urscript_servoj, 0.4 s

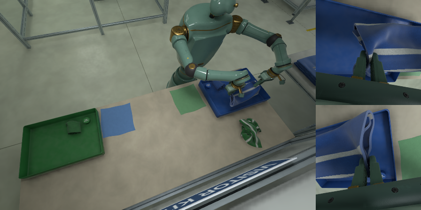R joints 92 10 -74 70 123 -112 96, 550 2 241, 0 21 -98, -1 -98 -21, 8. L joints 95 43 -81 83 132 -110 75, 550 227 244, 0 -21 -98, -2 -98 21, 10. Torso joints 332. Base. Camera 880 -704 1094, -42 18 -89, 33 94 4
servoj([1.6029, 0.1721, -1.2950, 1.2191, 2.1426, -1.9539, 1.6786]) # right
rq_move(237) # right
servoj([1.6657, 0.7474, -1.4057, 1.4555, 2.3116, -1.9150, 1.3148]) # left
rq_move(231) # left
set_torso([0.332])
set_base([0.000, 0.000, 0.0000])

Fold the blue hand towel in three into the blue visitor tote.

servoj([1.6037, 0.1752, -1.2958, 1.2239, 2.1442, -1.9562, 1.6800]) # right
rq_move(244) # right
servoj([1.6674, 0.7476, -1.4070, 1.4586, 2.3109, -1.9158, 1.3200]) # left
rq_move(238) # left
set_base([-0.001, 0.037, 0.0005])
